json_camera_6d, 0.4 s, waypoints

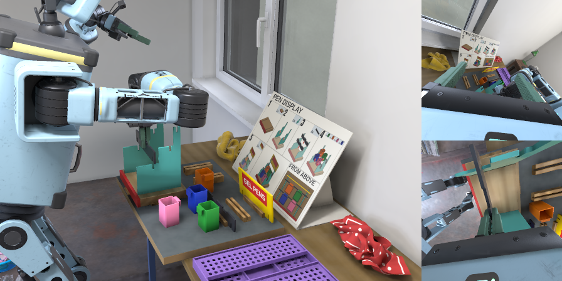R -220 11 1583, -1 92 38, 92 -15 38, 4. L -249 -367 1681, 87 44 -22, -23 -4 -97, 110. Base. Camera 804, 1 -93 -38
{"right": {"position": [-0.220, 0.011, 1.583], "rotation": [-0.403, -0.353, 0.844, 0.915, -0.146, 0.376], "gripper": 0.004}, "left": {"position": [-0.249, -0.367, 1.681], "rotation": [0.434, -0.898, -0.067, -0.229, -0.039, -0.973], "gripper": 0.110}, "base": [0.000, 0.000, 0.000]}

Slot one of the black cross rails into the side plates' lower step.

{"right": {"position": [-0.220, 0.015, 1.585], "rotation": [-0.404, -0.354, 0.844, 0.915, -0.147, 0.376], "gripper": 0.000}, "left": {"position": [-0.249, -0.367, 1.681], "rotation": [0.434, -0.899, -0.066, -0.229, -0.039, -0.973], "gripper": 0.110}, "base": [0.000, 0.000, 0.000]}
